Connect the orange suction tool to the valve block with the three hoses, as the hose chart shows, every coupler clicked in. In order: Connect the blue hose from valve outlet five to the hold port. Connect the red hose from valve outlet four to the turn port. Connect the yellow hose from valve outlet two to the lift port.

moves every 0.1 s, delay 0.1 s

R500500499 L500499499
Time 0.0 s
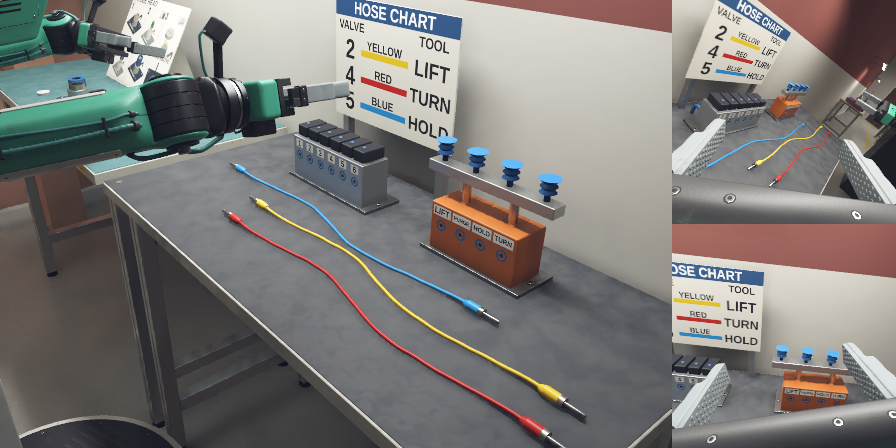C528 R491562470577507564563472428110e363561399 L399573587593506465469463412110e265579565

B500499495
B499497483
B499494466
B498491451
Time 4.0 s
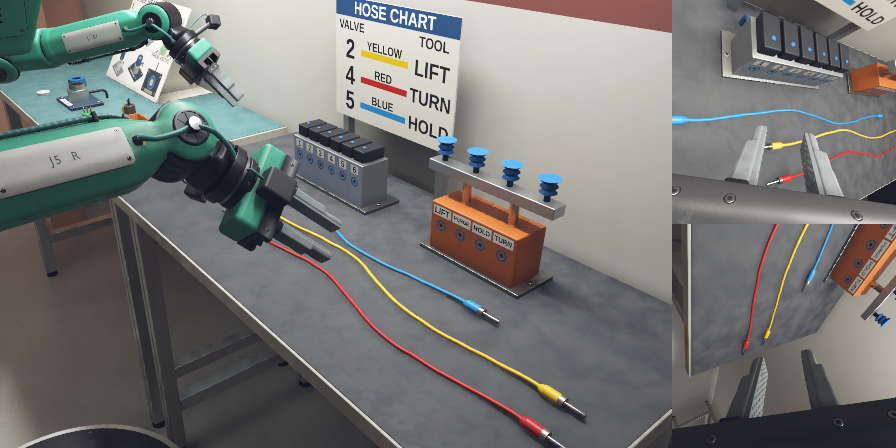C528 R495595421576563514519458589034e388551348 L447597572569571484535448423034e317576590

R499499499460466493500e531472482 L500511508498488508500
R499499500460466493500e511491495 L500512508498488508500
R498498500460466493500e501500501 L499511508498488507500
R498498500460467493500e499502501 L499510508498488507500
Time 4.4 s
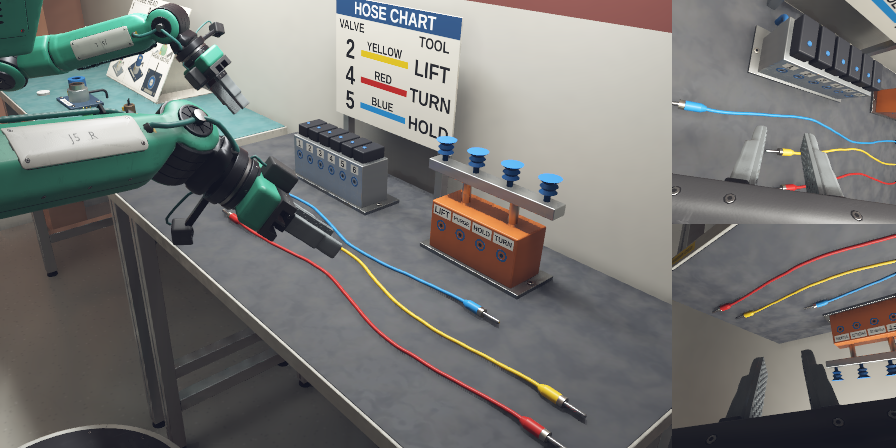C528 R496595421576564514470515594034e401539339 L447602576562578493554451432034e322580586

R499499500466472494500e498504502 L499511508498487507500
R499500500473477495500e503500500 L500511508499487507500
R499503498479484498500e509497498 L499512507499487506500
R499505497482489501500e514498498 L499511507499487506500
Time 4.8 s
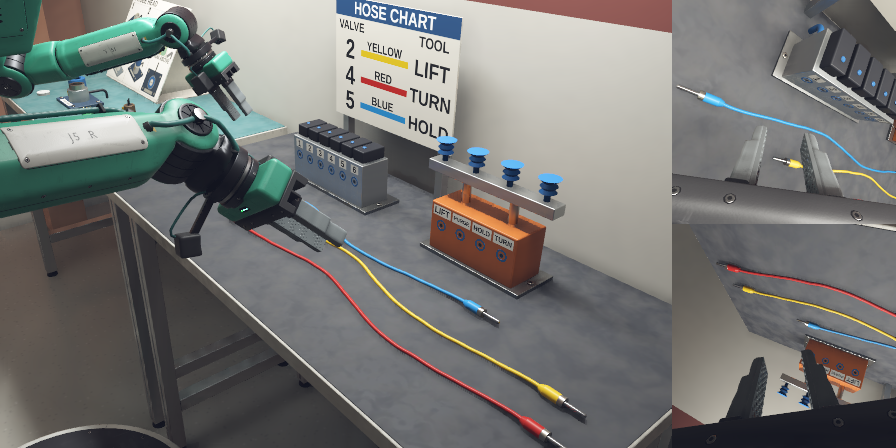C528 R495595421576564514442556560034e401539339 L448607579555584502570455445034e326582583

R502506499483491503500e524497498 L499510507499487506500
R504508503484491503500e536494498 L500510506499487506500
R509509507484490503500e547493500 L499511506499486506500
R513509510485490503500e551495503 L499511506499487505500
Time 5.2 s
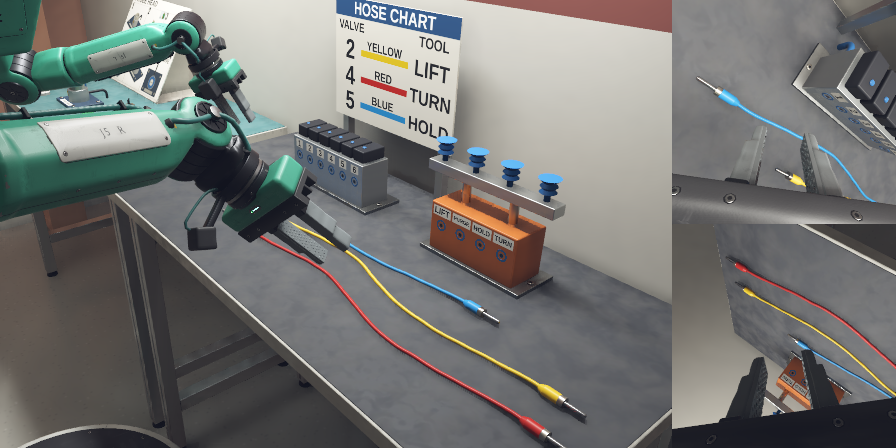C528 R497598421572569508433565536034e411537338 L448612582546588509583461461034e331585579

R516509512485491504500e557496508 L499510507500487505500e511501498
R518509515485491504500 L498510506500486505500e512496507
R522510518484490504500 L498509506500486505500e512493511
R524511520484489505500 L497510506500487506500e512493511
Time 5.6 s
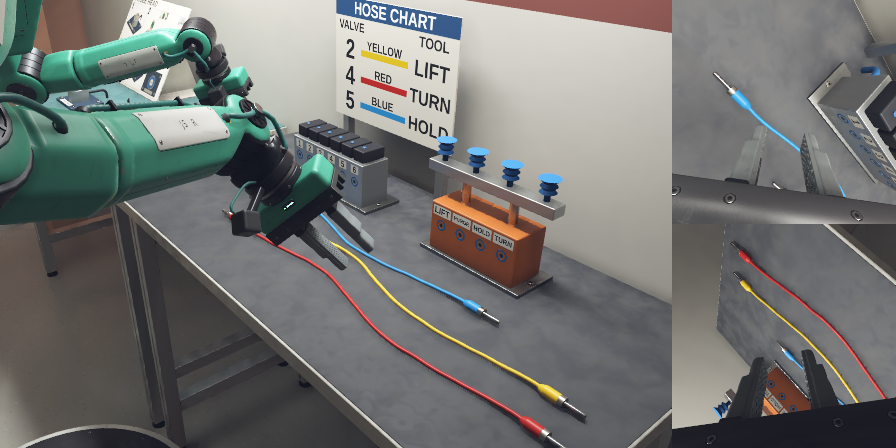C528 R505603427567574501427567511034e434536341 L448617584536592517592467479034e336585578

R527511521485489505500 L498509506501487506500e513492510
R527513522486490505500 L498509505501487505500e514493510
R528514524486490505500 L497508504501486505500e514493510
R528515525486489505500 L497508505502486505500e515492509
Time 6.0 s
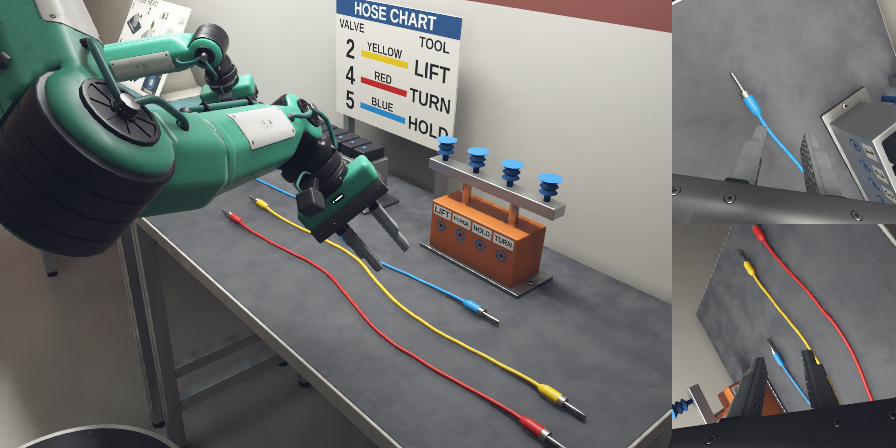C528 R517609436562578494422561485034e453541352 L448621586525594524597475497034e341582582

R529515525487489506500 L497508505502487505500e516491508
R529516525487489506500 L497508505502487506500e517491508
R528516524487488506500 L497507504502487506500e518491507
R526517523487488506500 L497507504503487506500e519491506
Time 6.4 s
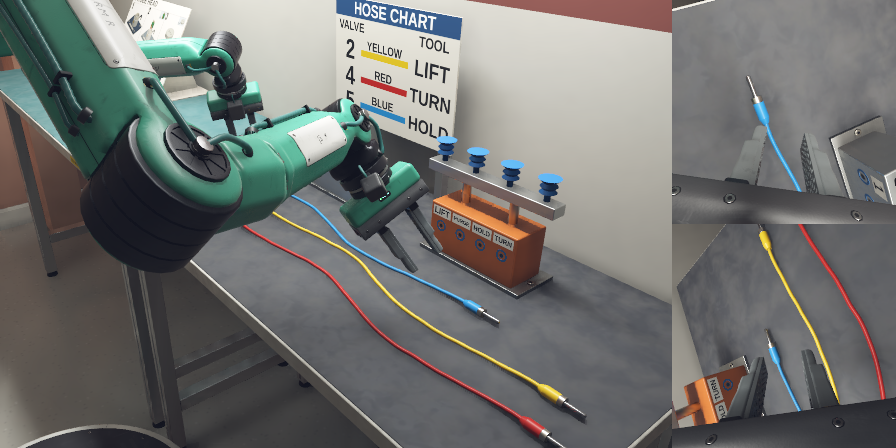C528 R530616446557581487422549461034e462553367 L447625588512595530597483516034e347579586

R524517520487489506500 L496507503504488506500e519491506
R522517519487488507500 L496506503504488506500e521491505
R520515516488488507500 L497505503504488506500e522490504
R518514514488488507500 L497505502504488507500e523490503
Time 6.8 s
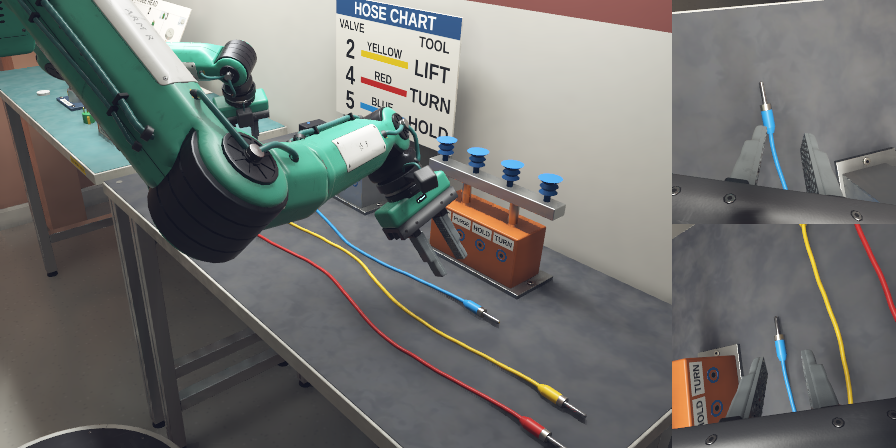C528 R540624454551584481426531440034e469560382 L446628590497593536594490532034e355575588

R514513511488488507500 L496505502504488507500e523490502
R511511509488489507500 L496504502505488507500e523490501
R507509506490490507500 L496503502505490506500e522489501
R505507504491491507500 L497503501504491505500e520489501
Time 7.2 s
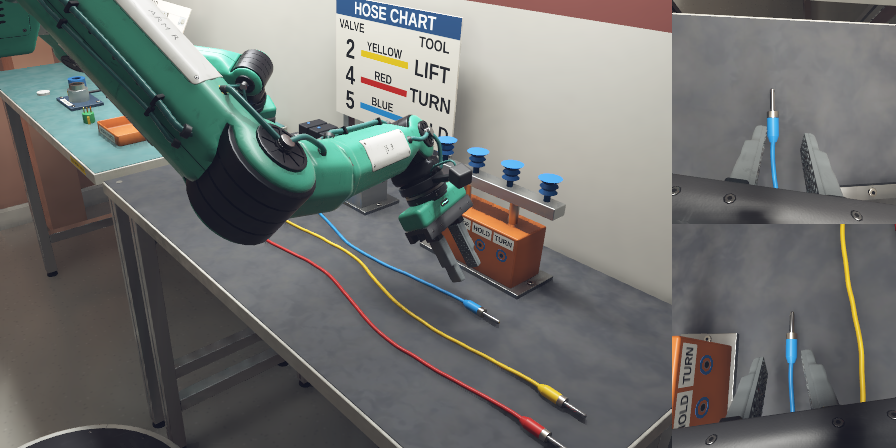C528 R547630459546585474435512424034e475562393 L445631590481589541588497548034e364571589

R502504502493493505500 L497502501503493504500
R501502501496495503500 L497501501502495504500e513493500
R499501500498497502500
hold
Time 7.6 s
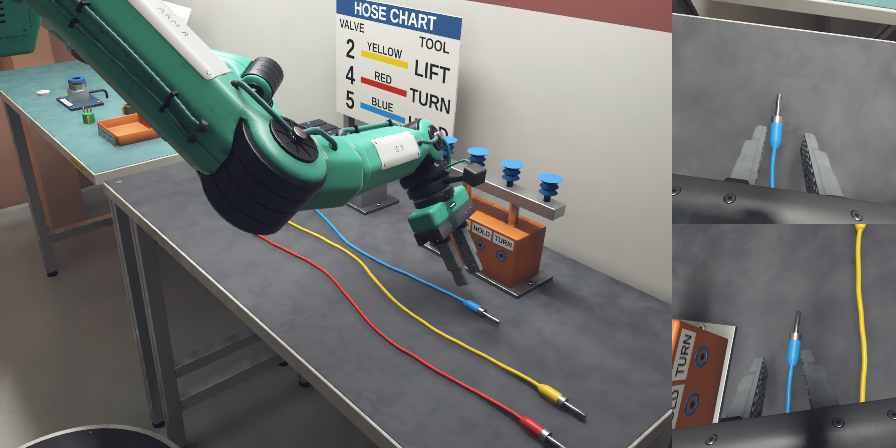C528 R548632459543586471443500418034e478562398 L444632591472586542583500555034e370568590

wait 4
R498498500
R497497500 L498499500
hold
hold
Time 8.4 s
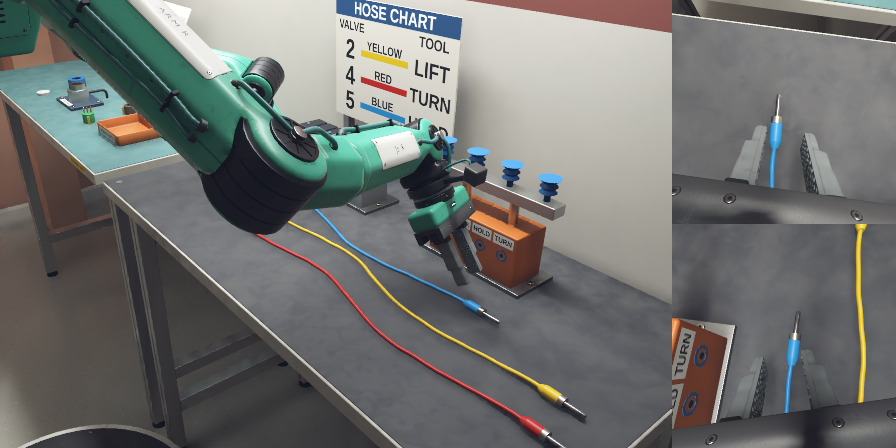C528 R548632459542586470443500418034e478562398 L444632591472586542583500555034e370567590

hold
R500508497500502499504 L497509498501497500500e505498499
R502517494500503499500 L495518497501495500500e507497498
R503523491500503500500 L494523499500495499500e506497499
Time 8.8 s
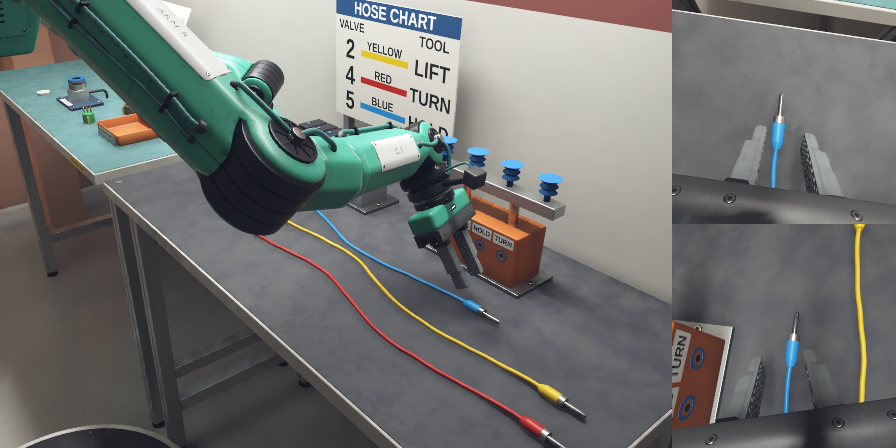C528 R548635459542585470441500419038e477562398 L444635590471586542582500557034e371567590

R505522490500502500500 L493523503500496499500e505496501
R503518492 L493519504e505496502
R501512496 L496512503e505497501
L497506501e503498500
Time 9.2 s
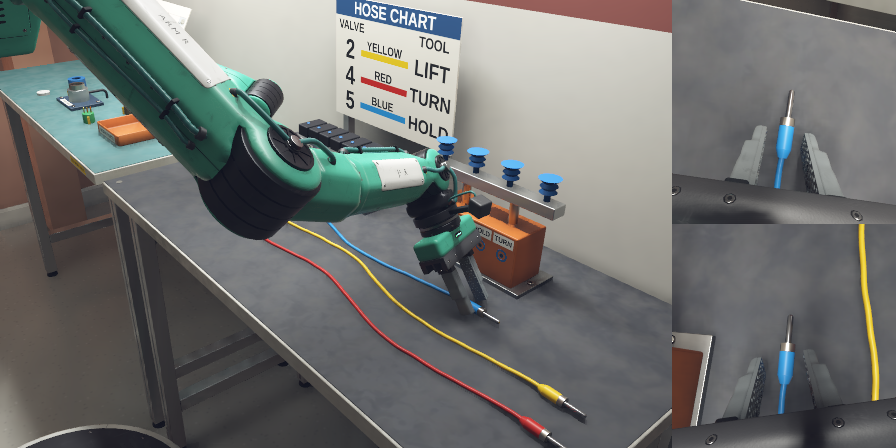C528 R550643455541586469439500420038e476565401 L442644591469586541579499561034e372566590

R499501500
hold
hold
R499501500500501500462 L498502500500500500466
hold
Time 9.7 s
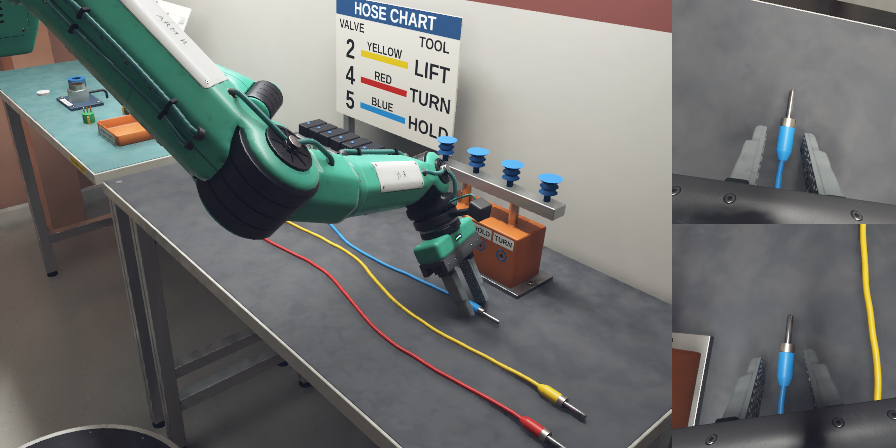C528 R550644455542585469440500420038e476565401 L442644591469586541579499561033e373565590

R499501500500500500500
hold
hold
hold
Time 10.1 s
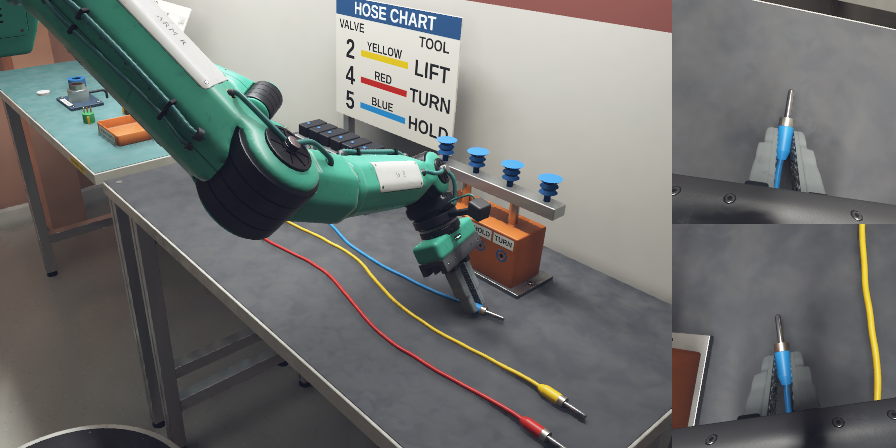C528 R550644455542585469439500421014e476565402 L441644591469586541579500561013e373565590

R499497499 L500497502
R499489500 L500488502500501500500
R499477500500497500500 L501476500500505500500e501484515
R498466501500491500500 L502466497500511500500e502478520
R498462501500487500500 L503463496500515500500e501478519
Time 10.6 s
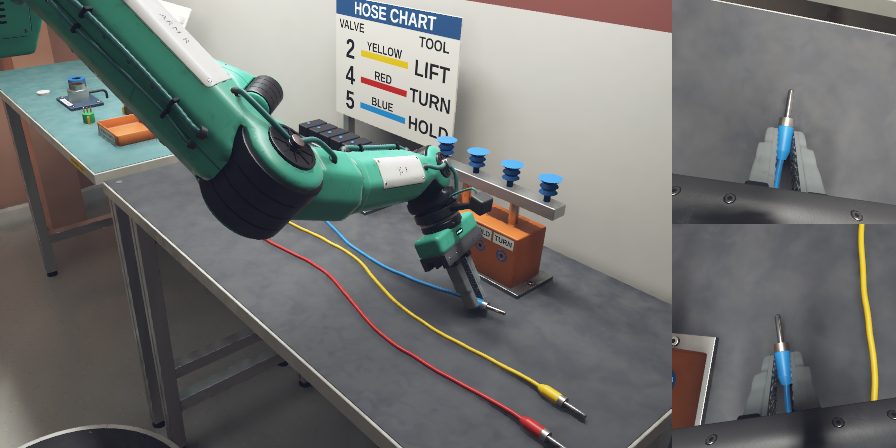C528 R551640456542585469440500420014e477564399 L442640591470586542581499559013e373562593

R498464503500486500500 L504466495499516500500e503476518
R499470503500487500500 L504472497500514500500e505475516
R499478503500490500500 L504480498500511500500
R499486502500494500500 L502488498500507501500
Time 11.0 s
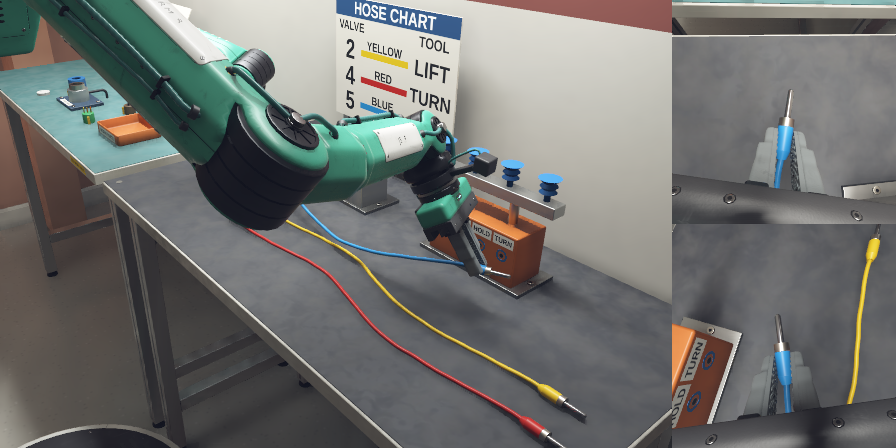C528 R550626456547585478457500410014e479556390 L444626589481586547592499540013e373552602

R499493501 L500494499
hold
hold
hold
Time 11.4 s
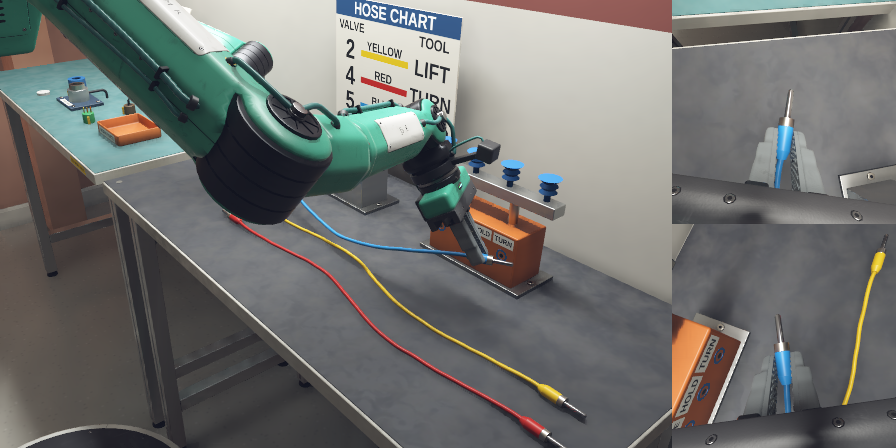C528 R550622457548585480462500408014e479554388 L445623589483586549594500534013e374550603

hold
R497498501500497500500 L502499495500504500500
R496498502500493500500 L507498490500508500500
R495498503500488499500 L513498483500513499500
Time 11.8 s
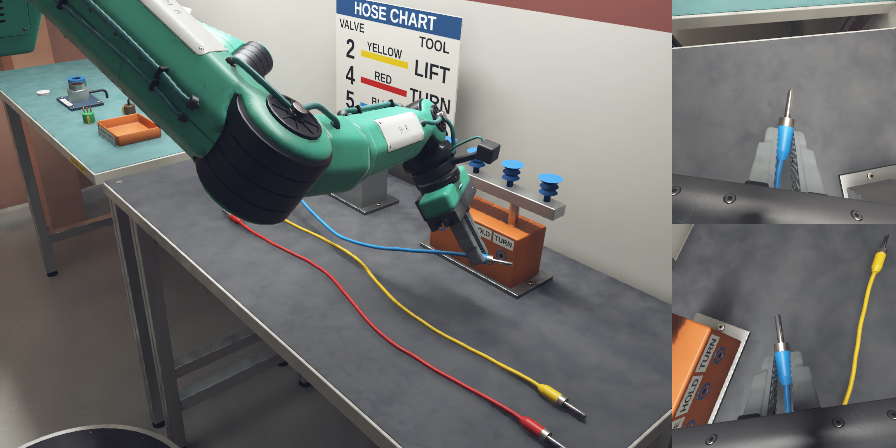C528 R550622457548585481463500407014e479554388 L445623588483586549595500532013e374550603

R494497504500485499500 L517498479500517499500
R492497506500483500500 L519497476500519500500
R491497507500482500500 L520497474500520500500
R491497507500481500500 L519498474499520500500
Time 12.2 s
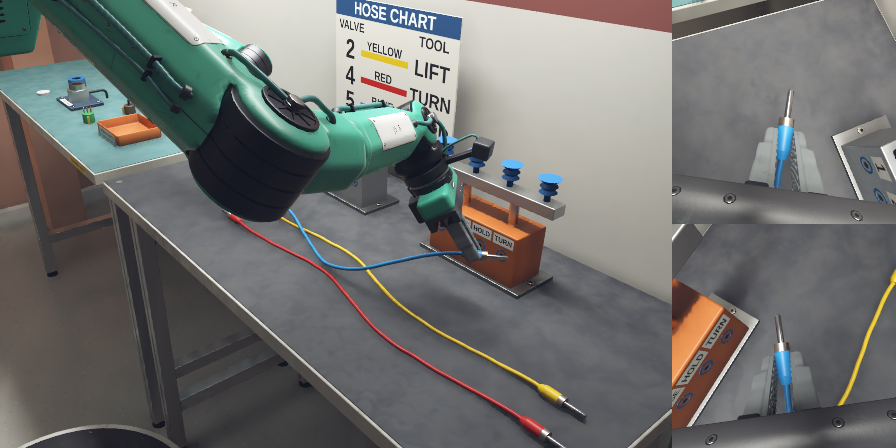C528 R548622459552585491483500402014e479550383 L452622580495586552600499510013e379549600

R491497506500481500500 L519498473499520500500
R491496507501482500500 L520498474500519500500
R491496506501482500500 L520498473500519500500
R491497506500481500500 L520498473500520500500
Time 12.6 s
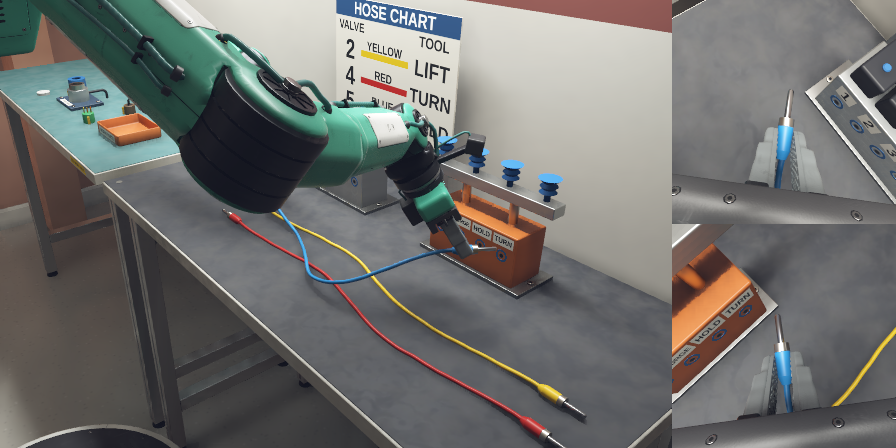C528 R545621461552585505510500400014e478546378 L461622568510586551598500481013e385548597

R491497506500481500500 L519497473500520500500e516493492
R491496507500482500500 L519497473500520499500e516492492
R490497507500482500500 L520497473499520499500
R491499507500482500500 L519498472499520500500
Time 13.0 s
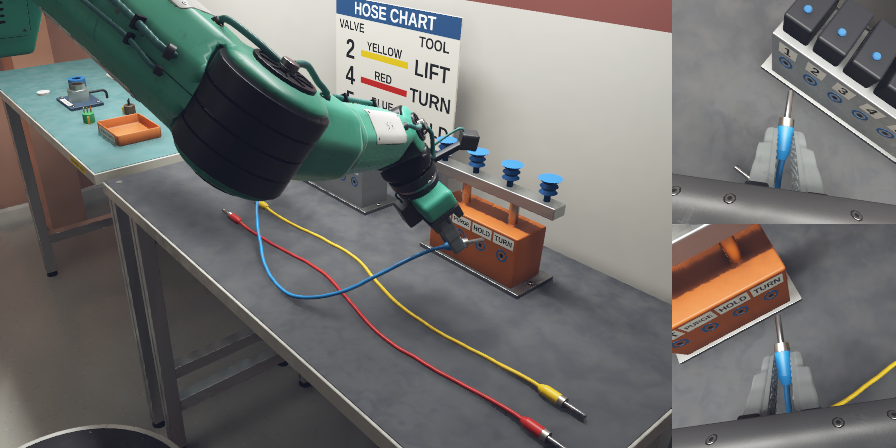C528 R542620464549585519536500407014e479541374 L470621557524585546589500453013e391546593

R492503507500482500500 L520498473500520500500
R497512508500486500500 L520498474500519500500
R502521509500490500500 L521500478500518500500
R504523509 L520504489500513500500
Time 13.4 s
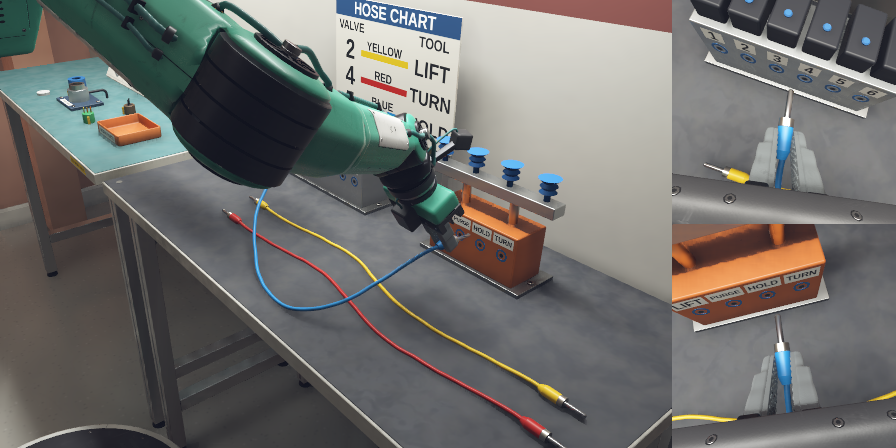C528 R539622467543585530558500418014e479538373 L479620545536586537572500430013e397544589

R505519507 L518506499499508500500
R502510504 L510504503
hold
hold
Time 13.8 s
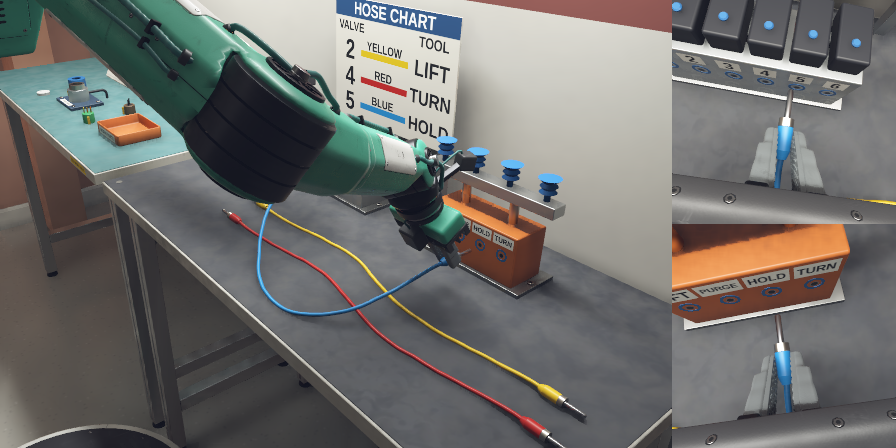C528 R542631470542585532561500421014e480543378 L487623543540586532561500421013e400543586

R498499499
hold
hold
hold
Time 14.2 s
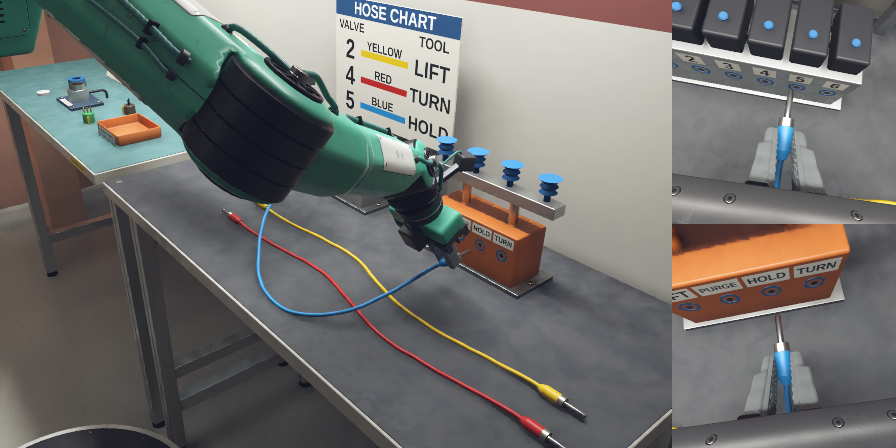C528 R541631470542585532561500421014e480544378 L486623542540586532562500421013e400543586

hold
hold
R502498504500499500500 L499507498
R506498507 L501516497500501500500
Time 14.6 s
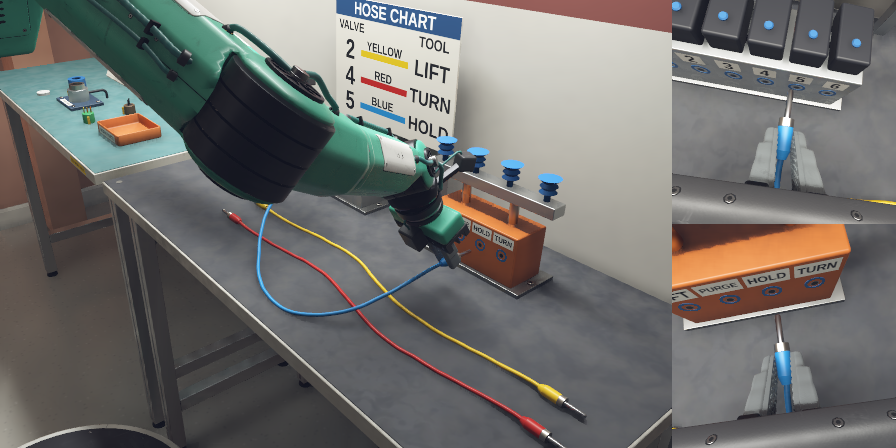C528 R542631470542585532561500421014e480544378 L486623542540586532562500421013e400543586

R508499509 L503520498
R508499508 L506517500
R507498507 L507510503500501499500e505502492
R505498505 L507503505
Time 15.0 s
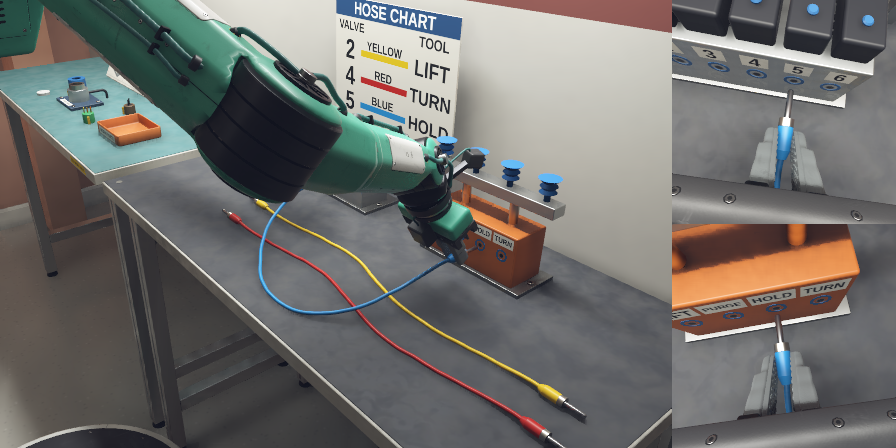C528 R545631473541585532562500421014e481545381 L489631542540586531561500421013e400547582

R504498504 L507498506
R503498503 L505498506
R503499503 L504498504
R501500502
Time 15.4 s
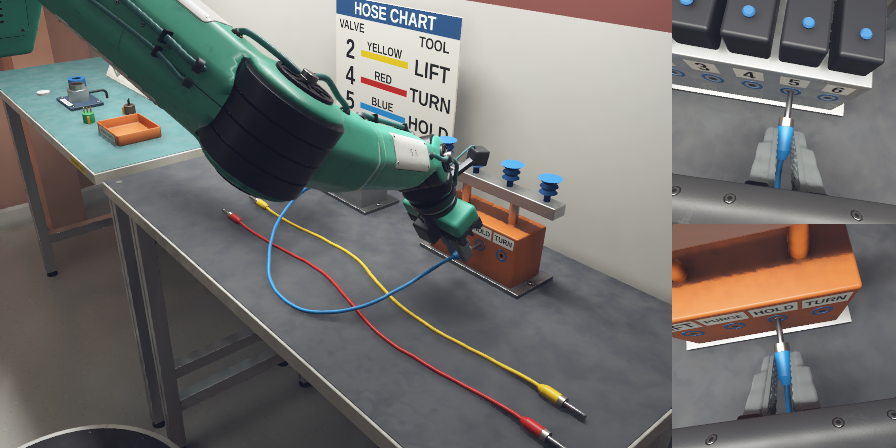C528 R547631475541585532562500421014e482546383 L491631544541586531560500420013e402546581

hold
hold
R501499503 L501500502
R504499505 L504500505
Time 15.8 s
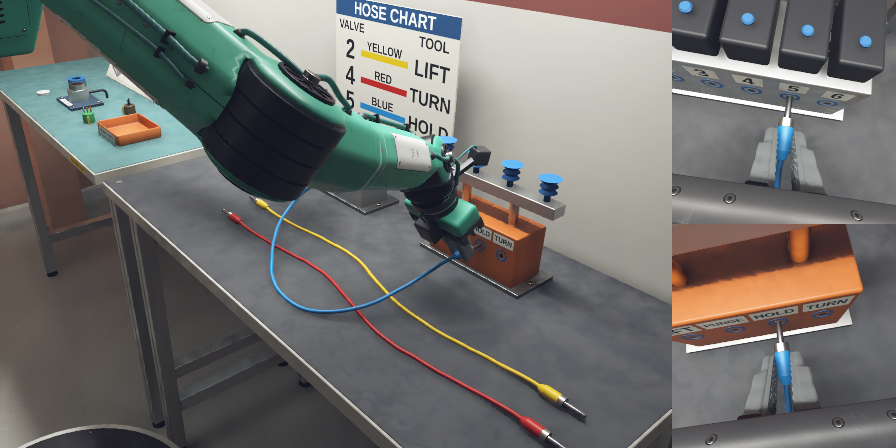C528 R548631475542585532562500421014e482546384 L492631544541585531561500420013e402546581

R506499507 L507500506
R507499507 L508500507
R508499508 L508499507
R508499508 L508499507
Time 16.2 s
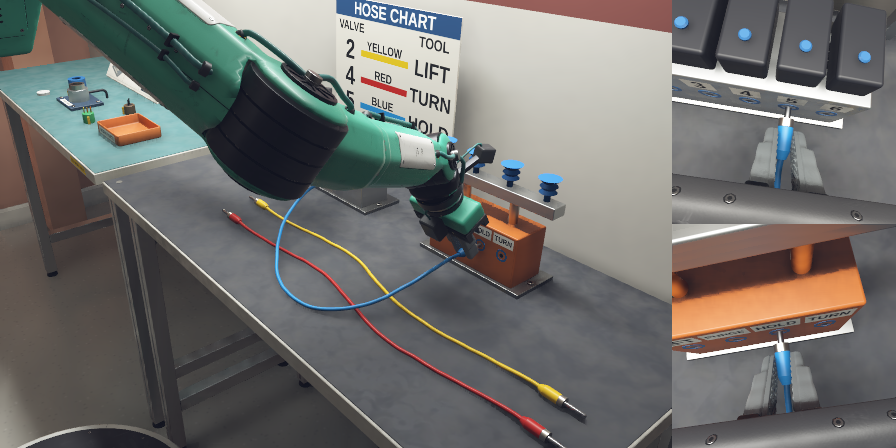C528 R550631477541585532561500421014e483547386 L494631546541586531561500421013e403546580

R510499510 L511499509
R512499511 L513499510
L511499509
hold
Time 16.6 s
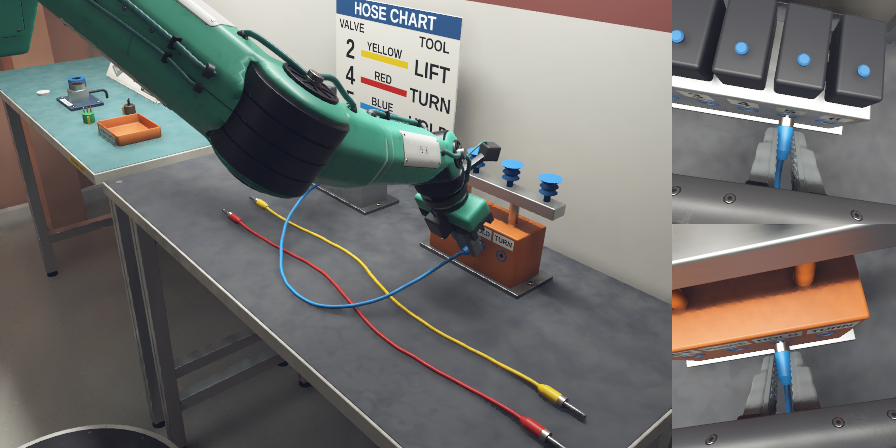C528 R552631479541586532562500421014e484548389 L496631547540586531561500421013e403546579

hold
R501499502 L501499502
R497499500 L498499499
L497499499
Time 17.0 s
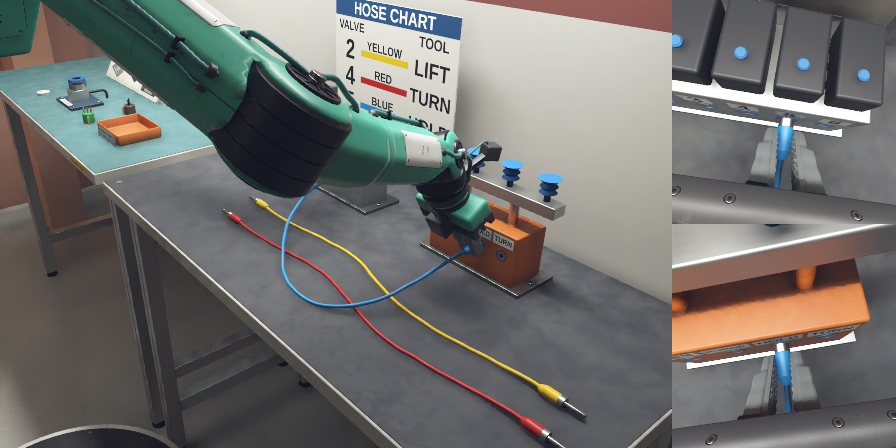C528 R552631479541586532562500421014e484547389 L496631548541586531561500420013e403546579

R497499500 L497499499
L497499499500500500500
hold
R497499501501500500520 L498499499500500500521
R498498501 L498499500
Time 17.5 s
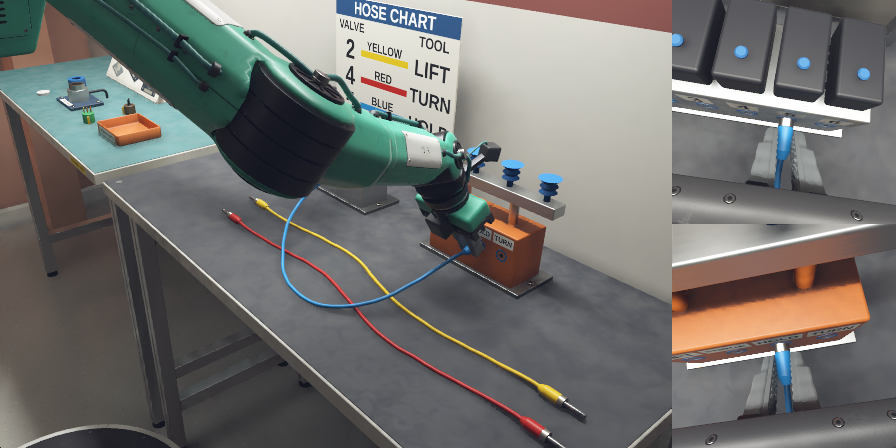C528 R552631479541585532562500421014e484547388 L496631548541586531560500420013e403546580

R498497500500499500500 L498497501
R496489497 L495489499
R493481493500501500500 L491481494500499500500
R491474483500506499500 L484475490500493500500
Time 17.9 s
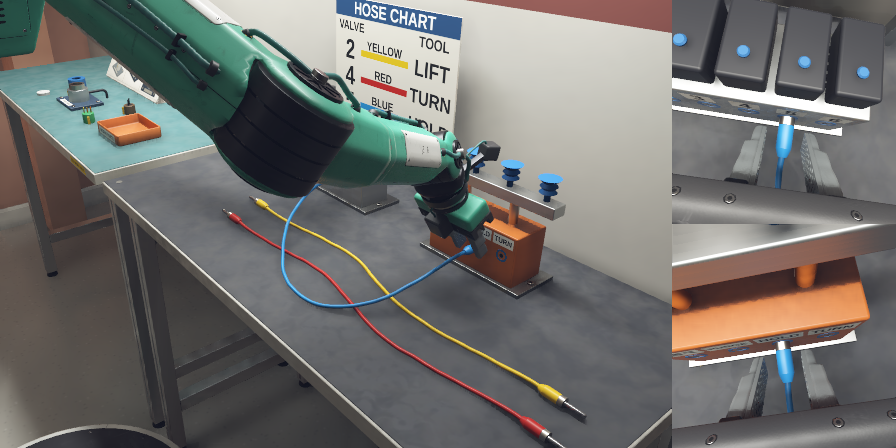C528 R551629478541585533562500422034e484546387 L496629547541586531560500420034e403545581

R491474473500511499500 L478475488500487500500
R495482467500516500500 L477483488500483500500e503499496
R499492465500518500500 L479492490500481500500
R502499466500519500500 L481499493500480500500
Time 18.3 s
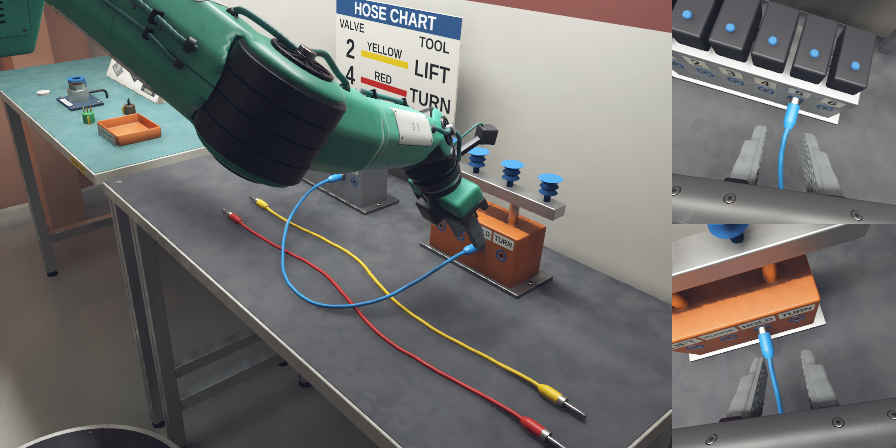C528 R549620468546585527550500413034e482539377 L488620543536586537572500431034e402543583

R503501466500519500500 L481501494500480500500
R502500467500519500500e493500491 L480501494500480500500
R501500466500519500500 L480501493500480500500
R501499466499519500500 L480501492500481500500e507501489
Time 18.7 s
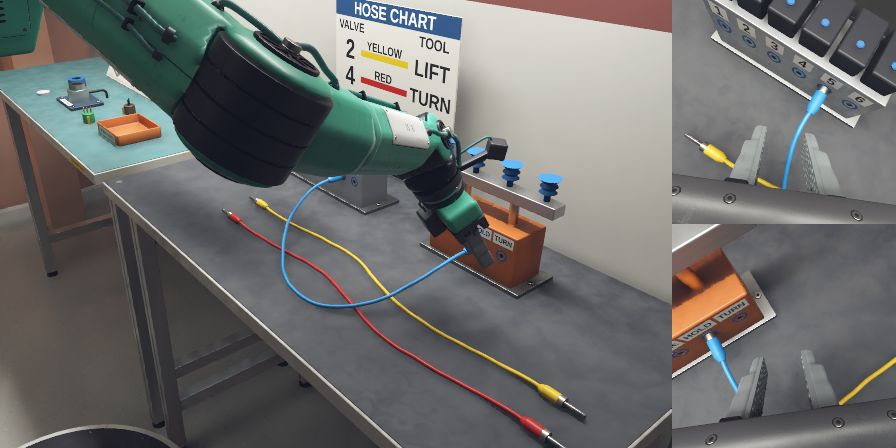C528 R550620454551585514525501403034e479537372 L481621540524586545589499454034e402547578

R501499466499519500500 L481500492500481500500e509496490
R501500466500519500500 L481500493500480500500e510493491
R501501466500519500500 L481501493500480500500e508497491
R501500466500519500500 L481500493500480500500
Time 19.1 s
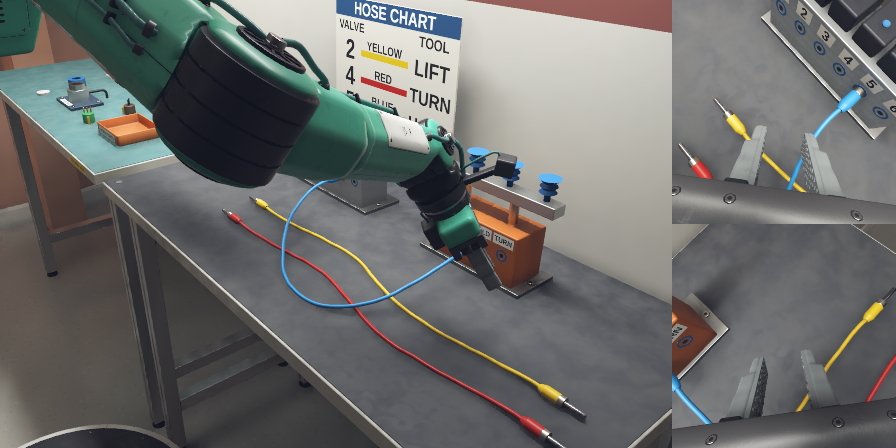C528 R551621440552585499497501400034e477535368 L473621537510586550598499481034e405547575

R500500466499519500500 L480501492500481500500
R500499466499519499500 L480501492500481500500
R500500466500519500500 L480501492500481500500
R500500467500519500500 L481501492499480500500
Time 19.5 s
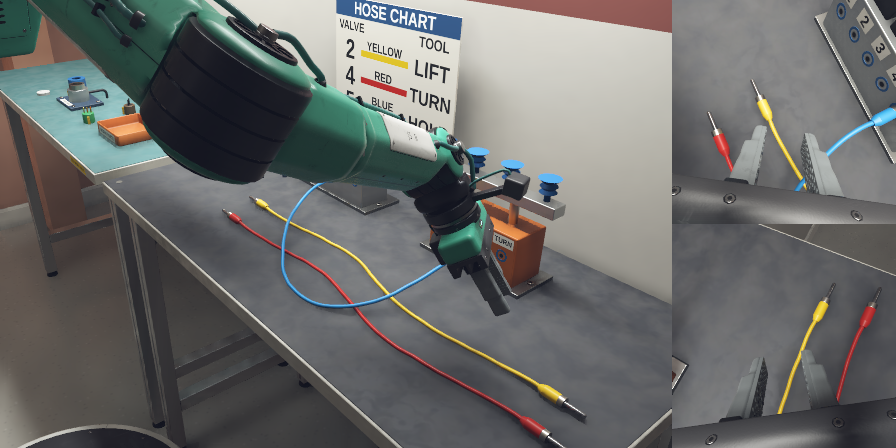C528 R552621425550585484470500405034e475533365 L465622534496586551600499510034e405550572

R500501467500519500500 L480502491499480500500
R500504467499519500500 L480505492500481500500
R500506467499519500500 L480509493500481500500
R501512469500518500500 L481514495500481500500
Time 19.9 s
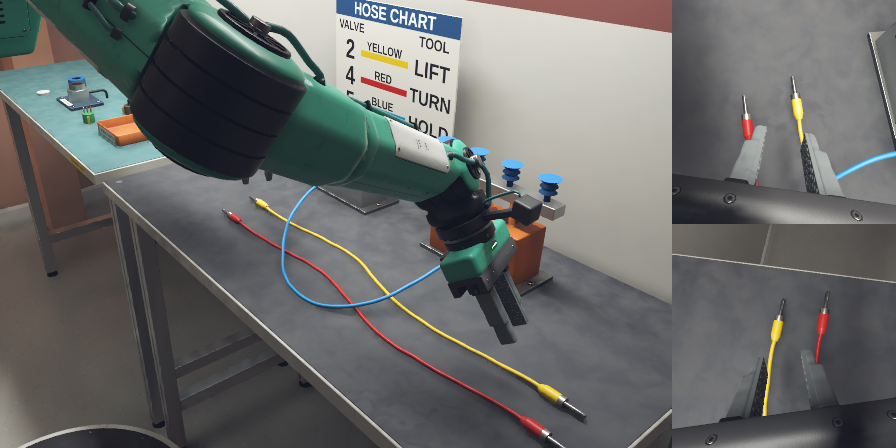C528 R553623411544585471445500417034e475532364 L458623530482587547593499538034e402556569

R501517472500517500500 L482518497500482500500
R501519478500514500500 L484519498500486500500
R501516485500510500500 L488516499500490500500
R500509492 L494509500500495500500
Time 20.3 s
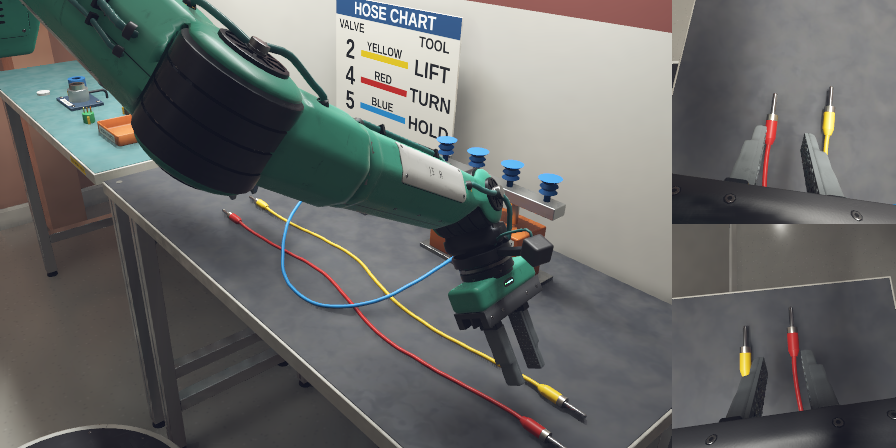C528 R554630399535585462426500433034e474536366 L451630529470587540580500560034e398562567

R498502497499502499500
hold
R498498501500500500500
hold
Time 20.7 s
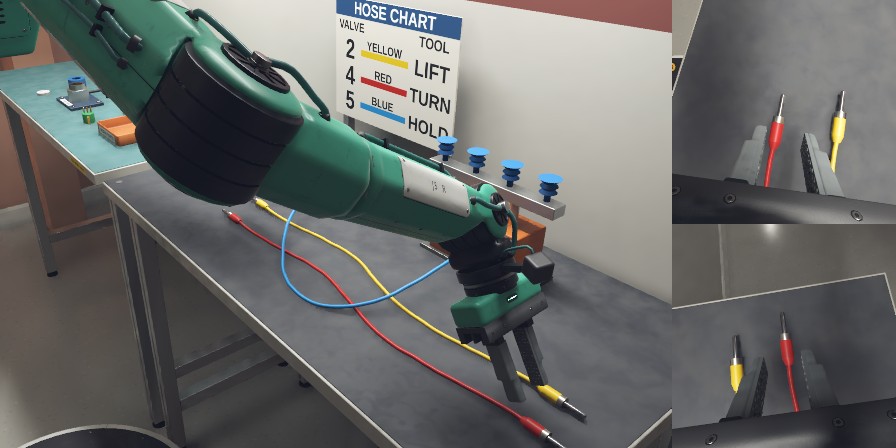C528 R554632397534585459423500436034e474538367 L449633528468586539577500563034e397564566

hold
R499499500
hold
R499503499 L497504499
R500512496500501500500 L496513497500501499500
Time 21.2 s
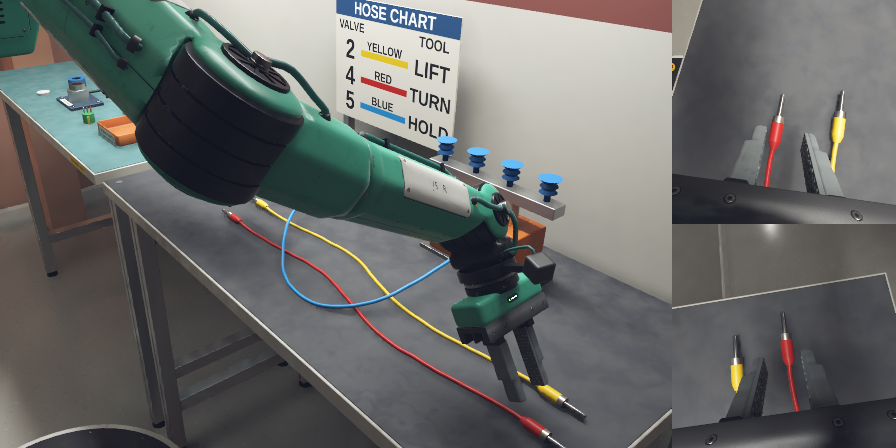C528 R554633397533585460423500436034e474538367 L449633528469587539578500563034e397564566

R502520493500502500500 L494520497499502499500
R504523491 L492523501499502500500
R504520492 L492521504
R502514495 L494516503
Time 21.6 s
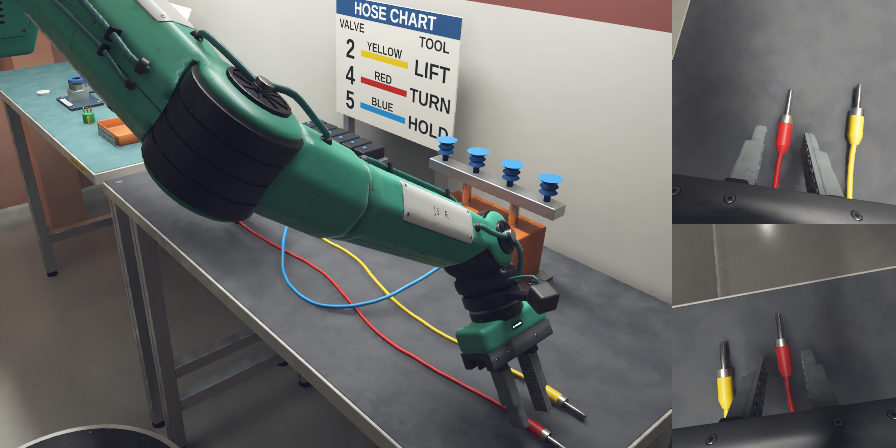C528 R556641394532585459422500438034e474543370 L447642528469587539579500561034e395566565

R500507499 L497508502
R500502500 L498504501
R500502500499500500500
hold
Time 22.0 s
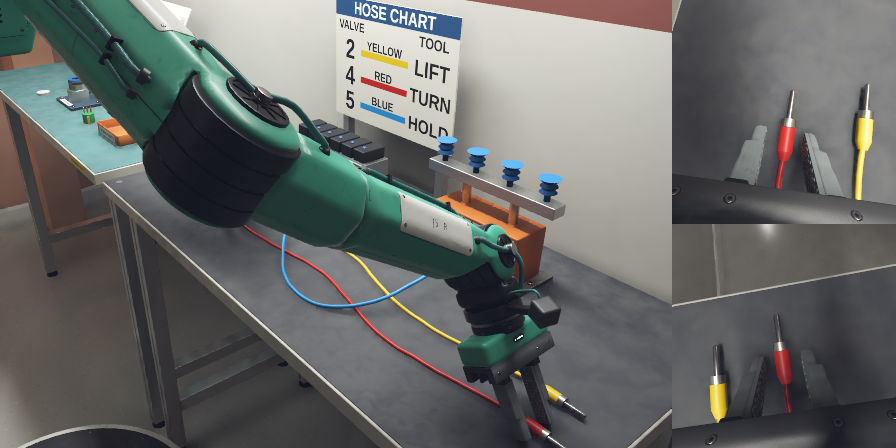C528 R556644393533585459422500438034e473546372 L447644528470587539579500561034e394567564

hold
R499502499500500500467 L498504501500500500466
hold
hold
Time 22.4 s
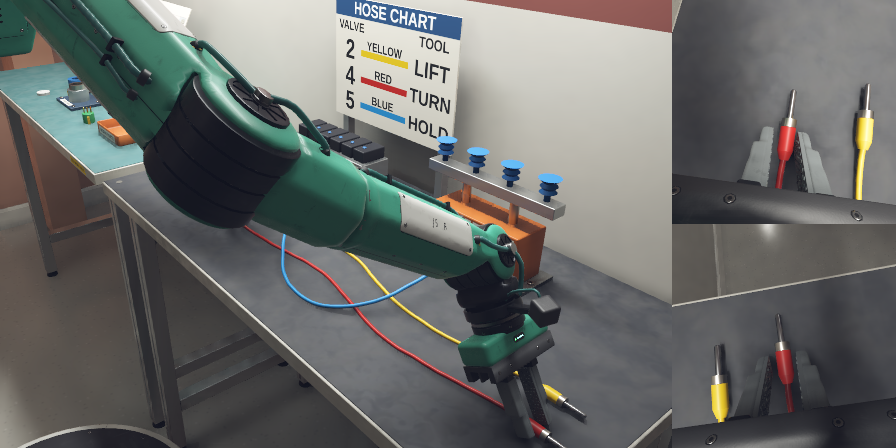C528 R556644393533585459422500438015e473546372 L447644528470587539579500561014e395567563

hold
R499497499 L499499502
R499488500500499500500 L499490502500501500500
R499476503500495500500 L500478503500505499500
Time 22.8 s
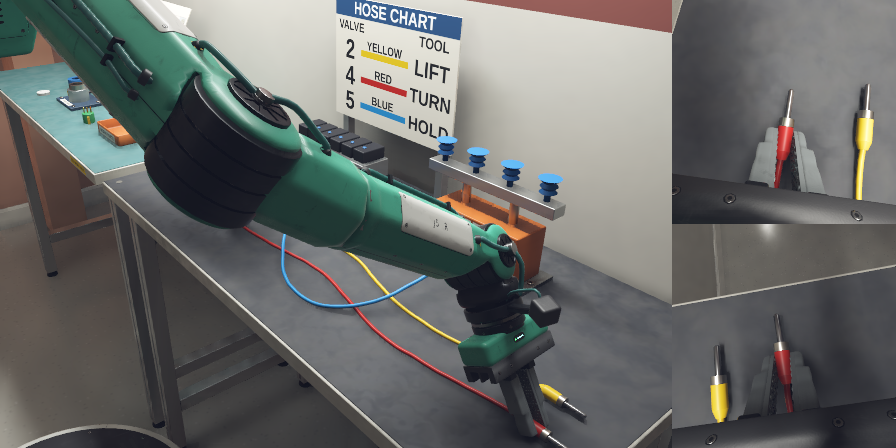C528 R556644393533585459422500438013e473546372 L447644529469587539579500561013e395567564

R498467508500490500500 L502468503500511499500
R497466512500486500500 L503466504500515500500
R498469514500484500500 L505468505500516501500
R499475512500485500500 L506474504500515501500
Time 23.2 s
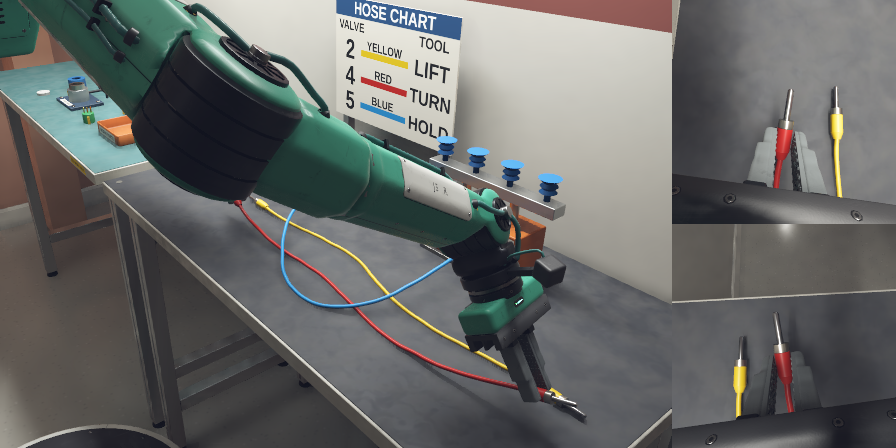C528 R556631397539585464433500426015e474537366 L448631530477587544588499547015e396563570

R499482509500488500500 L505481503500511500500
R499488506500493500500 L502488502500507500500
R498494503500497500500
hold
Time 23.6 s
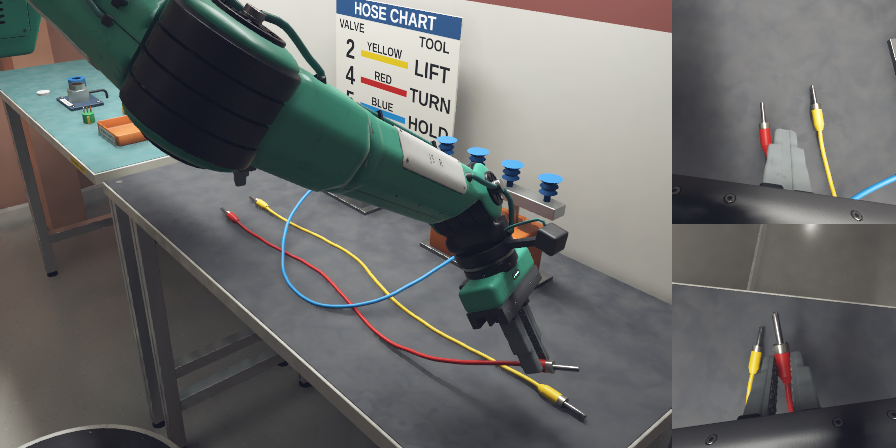C528 R556625400544585470444500417014e474530362 L450624531484587547594500534000e398558574

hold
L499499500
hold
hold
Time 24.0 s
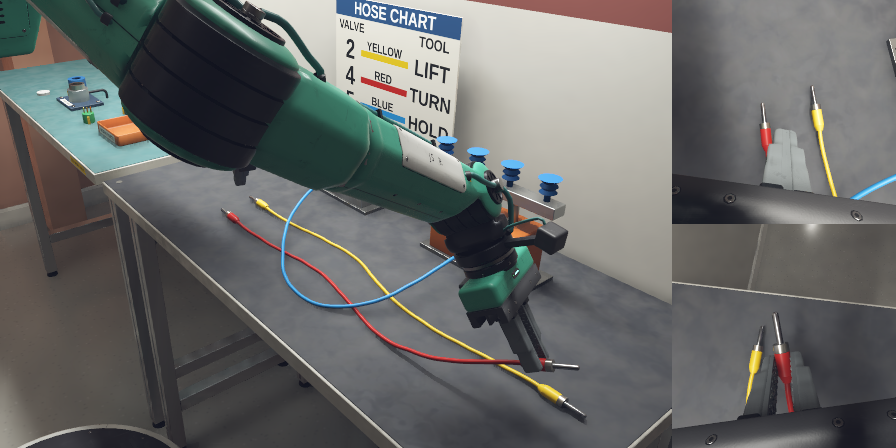C528 R556625400544585470444500417014e474529362 L450624531483587547594500534000e398558574

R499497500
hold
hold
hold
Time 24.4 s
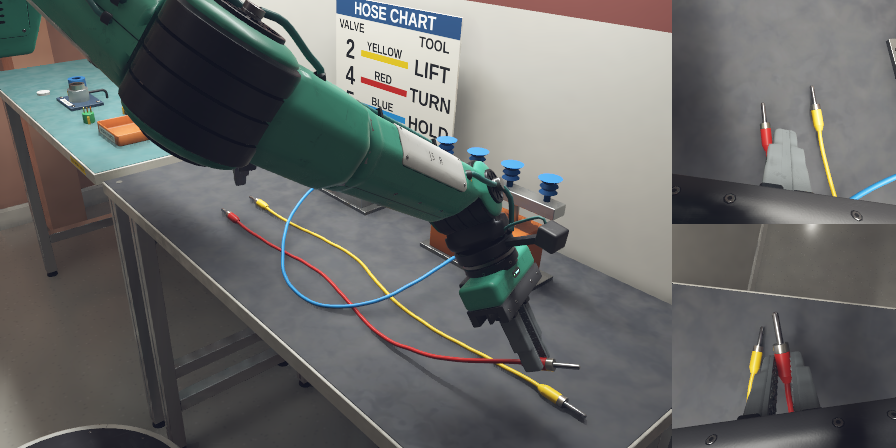C528 R556624400544585470444500417014e474529362 L450624531483587547594500534000e398558574

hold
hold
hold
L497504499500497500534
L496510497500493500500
